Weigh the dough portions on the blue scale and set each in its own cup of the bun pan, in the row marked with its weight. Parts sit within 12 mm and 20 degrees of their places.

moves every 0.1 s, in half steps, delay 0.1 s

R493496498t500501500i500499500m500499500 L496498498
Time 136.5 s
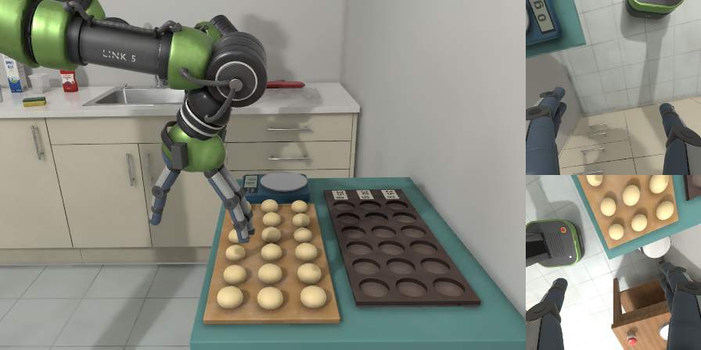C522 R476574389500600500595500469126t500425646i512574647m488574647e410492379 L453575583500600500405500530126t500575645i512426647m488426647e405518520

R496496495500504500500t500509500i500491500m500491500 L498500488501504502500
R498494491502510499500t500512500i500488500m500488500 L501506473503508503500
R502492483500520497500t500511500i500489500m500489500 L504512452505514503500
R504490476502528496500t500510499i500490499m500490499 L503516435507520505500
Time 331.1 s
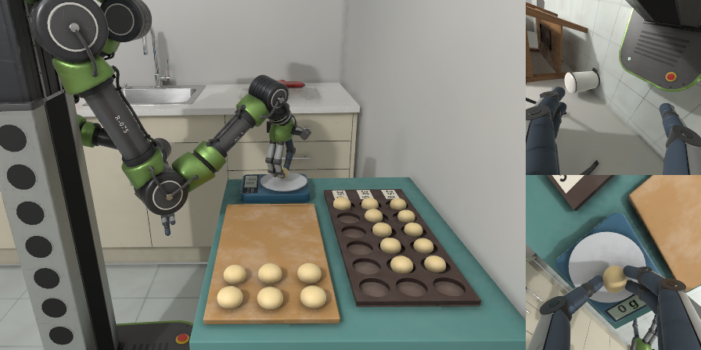C522 R512608525500600499448499415026t500479645i512522646m488522646e440596471 L423660542520576438476565572126t500575645i512426647m488426647e336573564

R501514504
hold
R499500498
hold
hold
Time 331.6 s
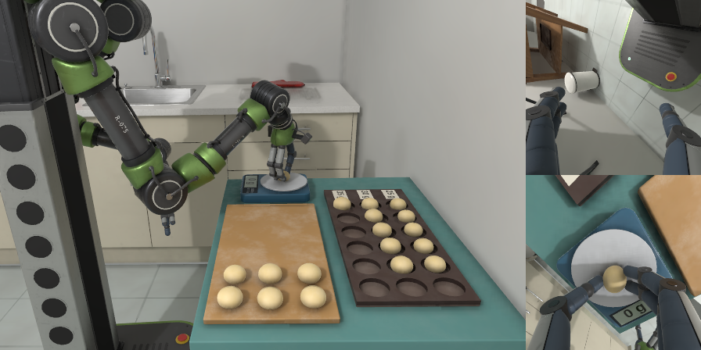C522 R512611527500600500448500414026t500479645i512522646m488522646e440596471 L423660541520576438476565572126t500575645i512426647m488426647e336573564

hold
hold
hold
R497498497
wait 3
R499502498t500505499i500495499m500495499
Rt500502500i500498500m500498500
Rt500499500i500501500m500501500
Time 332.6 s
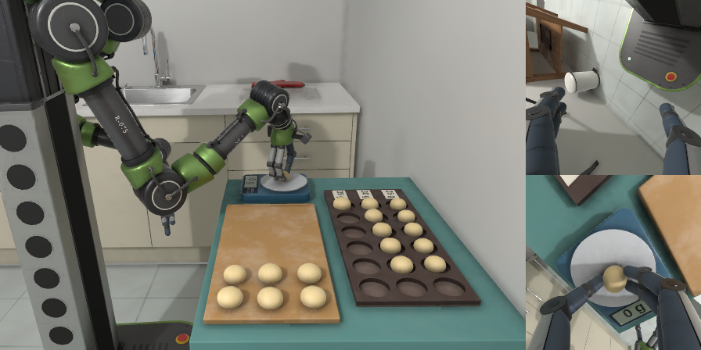C522 R512611526500600500448500414026t500479645i512522646m488522646e439596471 L423660541520576438476565572126t500575645i512426647m488426647e336573564

Rt500498500i500502500m500502500
Rt500497500i500504500m500504500
R500498500t500496500i500505500m500505500
Rm500504500
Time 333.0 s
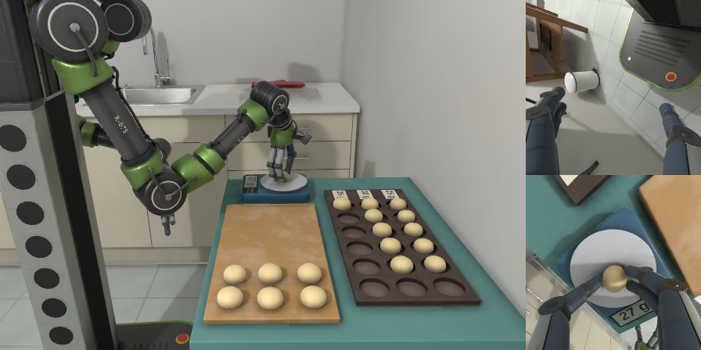C522 R512611526500600500448500414031t500476645i512524646m488524646e439596471 L423660541520576438476565572126t500575645i512426647m488426647e336573564

Rt500497500m500502500
Rt500497500
Ri500501500
Rt500498500
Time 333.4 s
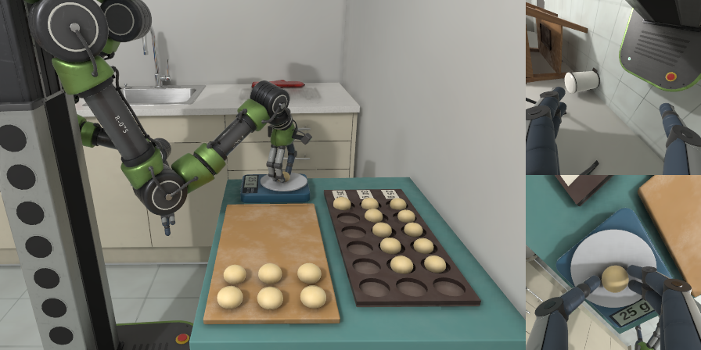C522 R512611526500600500448500414040t500471645i512528646m488528647e440596471 L423660541520576438476565572126t500575645i512426647m488426647e336573564

Rm500501500
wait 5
Rt500504500i500495500m500495500
hold
Rt500504500m500495500
Rt500504500i500495500m500495500
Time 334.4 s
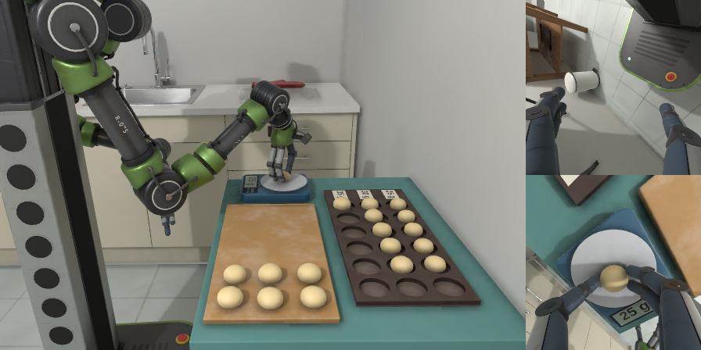C522 R512611526500600500448500414034t500474645i512525646m488525647e440596471 L423660541520576438476565572126t500575645i512426647m488426647e336573564

Rt500499500i500495500m500500499
Rt500502500i500499500m500498500
Rt500505499i500497499m500496499
Rt500509498i500496499m500494499
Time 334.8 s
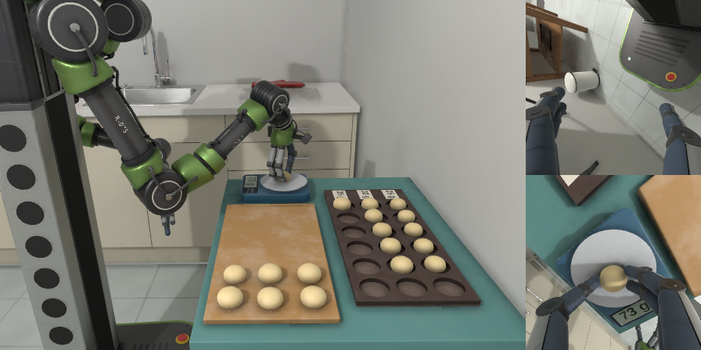C522 R512611526500600500448500414033t500473645i512523647m488524646e440596471 L423660541520576438476565572126t500575645i512426647m488426647e336573564

R499492496t500506499i500497499m500496499
R502482490t500506499i500495499m500495499
R514472473500502500500m500494499
R530470449500506500500t500506498i500494498
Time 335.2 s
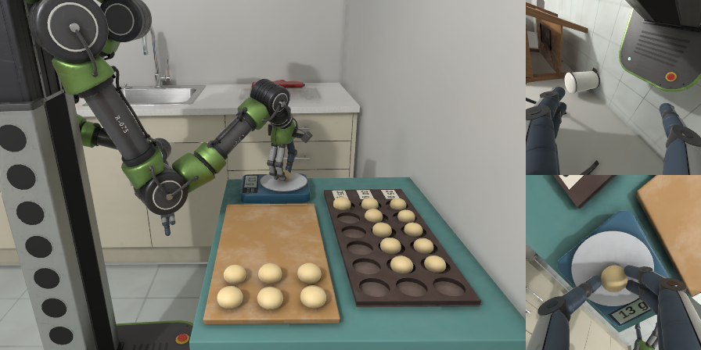C522 R513608525500600500448500415030t500476645i512523647m488523647e441596471 L423660542520576438476565572126t500575645i512426647m488426647e336573564

R548474421500510500500m500494498
R559484402500512500500t500507498m500494498
R564494392500514500500i500495499
R566498388500514500500
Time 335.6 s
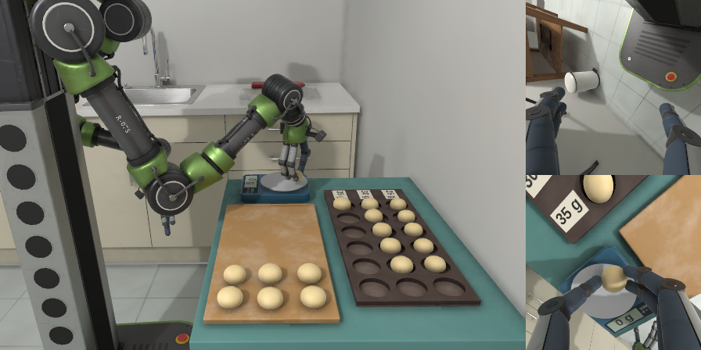C522 R522605511500600500443500418028t500476645i512522646m488522646e444595468 L423660541520576438476565572126t500575645i512426647m488426647e336573564

R566498388500514500500m500494499
R567498390500514500500i500495499
R567498390499514498500
R567498390499514498500t500507498i500494498m500494498
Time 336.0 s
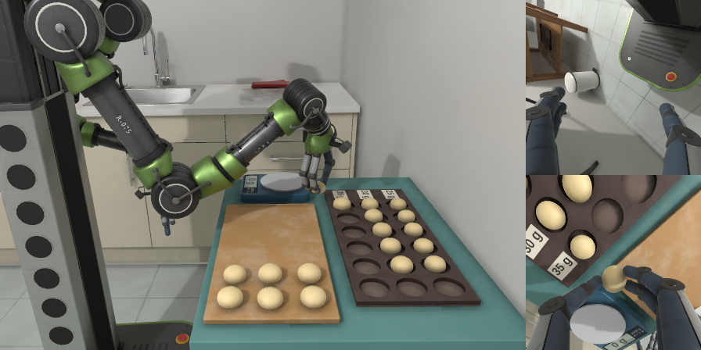C522 R536605489500600501435500424027t500477645i512521646m488522647e452593461 L423660541520576438476565572126t500575645i512426647m488426647e336573564

R566500388497516500500m500493498
R566498388499516498500
R566498388499514498500t500508498
R565498391500514500500
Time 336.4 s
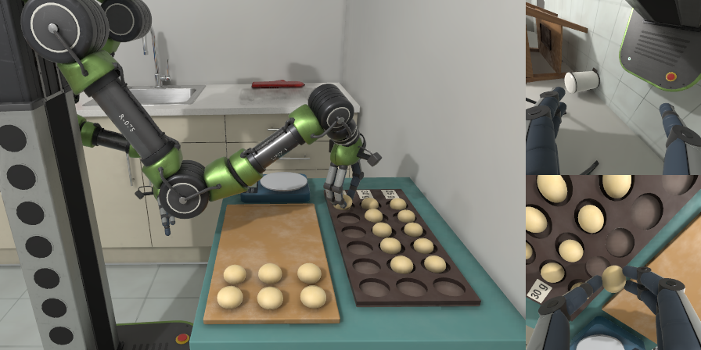C522 R548605468500600500428500431026t500477645i512521646m488521646e460589454 L423660541520576438476565572126t500575645i512426647m488426647e336573564

R567498390500514500500
R565498391499514498500
R565498391499514498500
R565498391499514498500
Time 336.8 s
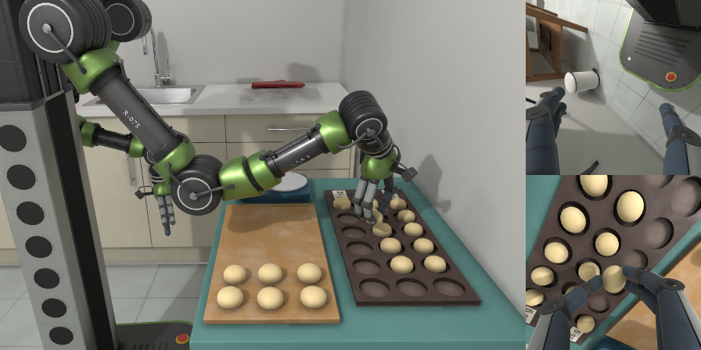C522 R561605448499600500422500437026t500478645i512521646m488521646e469583446 L423660541520576438476565572126t500575645i512426647m488426647e336573564

R564496389499514498500
R565496391499514498500
R562500396499514498500
R556504404499512498500
